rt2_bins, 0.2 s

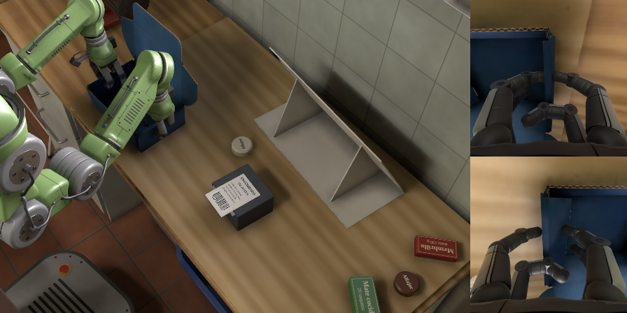R 495 -102 65, 1 13 -99, 10 99 13, 29, tips 19 -17 139, 18 28 147, -18 47 147, -18 15 93. L 524 125 59, 1 -11 -99, 16 98 -11, 6, tips 18 13 139, 18 -9 134, -18 -41 146, -18 -22 91. Base. Camera -92 -913 1298, 43 39 -82, 66 -75 0

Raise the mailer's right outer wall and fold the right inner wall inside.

0 128 123 140 149 125 128 95 128 118 124 128 145 126 128 129 128 128 114 139 128 128 128 128 128 128 255 128 124 126 128 128 128 128 128 128 128 129 129 128 128 128
